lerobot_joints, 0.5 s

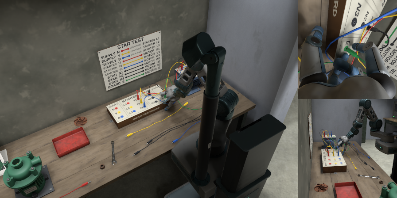R joints 57 -78 32 136 17 -30 53, 595 -67 837, 72 0 -69, 61 -48 63, 54, tips 0 -96 156, 32 0 161, 0 -23 98, -7 0 153. Torso joints 570. Base. Camera -532 624 2006, 67 -32 -67, -49 -87 -7
{"j1.pos": 57.3, "j2.pos": -78.1, "j3.pos": 31.8, "j4.pos": 135.6, "j5.pos": 17.5, "j6.pos": -30.5, "j7.pos": 52.5, "grip.pos": 33, "thumb_x.pos": 0.0, "thumb_y.pos": -96.0, "thumb_z.pos": 156.4, "index_x.pos": 32.1, "index_y.pos": 0.0, "index_z.pos": 161.0, "middle_x.pos": 0.0, "middle_y.pos": -23.4, "middle_z.pos": 97.9, "ring_x.pos": -7.4, "ring_y.pos": 0.0, "ring_z.pos": 152.9, "t1.pos": 570.4, "forward.pos": 0.0, "left.pos": 0.0, "turn_left.pos": 0.0}

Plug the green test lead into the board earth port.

{"j1.pos": 57.3, "j2.pos": -78.2, "j3.pos": 30.1, "j4.pos": 136.2, "j5.pos": 17.5, "j6.pos": -29.5, "j7.pos": 52.3, "grip.pos": 34, "thumb_x.pos": 0.0, "thumb_y.pos": -96.1, "thumb_z.pos": 156.3, "index_x.pos": 30.4, "index_y.pos": 0.0, "index_z.pos": 161.1, "middle_x.pos": 0.0, "middle_y.pos": -23.9, "middle_z.pos": 97.9, "ring_x.pos": -4.9, "ring_y.pos": 0.0, "ring_z.pos": 151.9, "t1.pos": 570.4, "forward.pos": -0.1, "left.pos": 0.0, "turn_left.pos": 0.0}
